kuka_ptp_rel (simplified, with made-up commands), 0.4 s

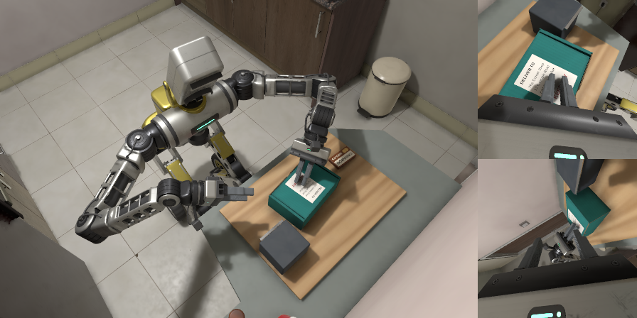R joints 83 61 -52 122 -86 44 114, 450 -90 186, 54 81 -24, -34 -6 -94, 60. L joints 93 48 -64 102 -78 74 -10, 485 101 99, 32 -60 -73, -91 -41 -5, 12. Torso joints 97. Base. Camera 779 -350 1025, -44 32 -84, 62 78 -3

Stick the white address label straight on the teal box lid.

R: PTP_REL {A1 0.04, A2 0.01, A3 0.06, A4 0.02, A5 0.04, A6 0.09, A7 0.02}
L: PTP_REL {A1 0.49, A2 -3.73, A3 -0.66, A4 -2.32, A5 -0.30, A6 0.25, A7 2.37}
L: GRIP(12.3)
